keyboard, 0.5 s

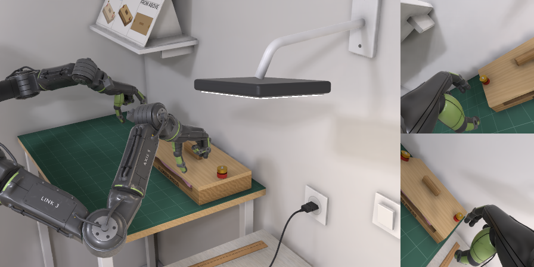R -36 649 1297, 18 98 11, 66 -20 72, 60, tips 15 9 124, 23 85 125, 6 84 125, -10 40 66, -21 39 60. L -239 650 1643, 17 98 10, -77 19 -61, 60, tips 15 -9 124, 24 -84 125, 7 -84 125, -10 -40 66, -21 -39 60. Base. Camera 805, -1 40 92, 100 3 0

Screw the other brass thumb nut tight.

R> a1 s1 L> a1
